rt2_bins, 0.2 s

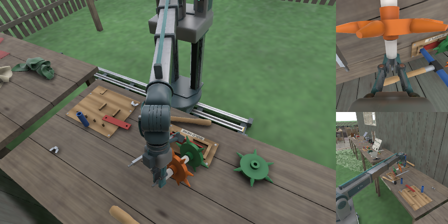R 978 478 881, 35 14 -92, 17 96 22, 11. Base. Camera 1124 645 1465, -53 -38 -76, -51 86 -7

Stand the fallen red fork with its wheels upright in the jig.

0 118 130 141 124 108 127 255 128 128 128
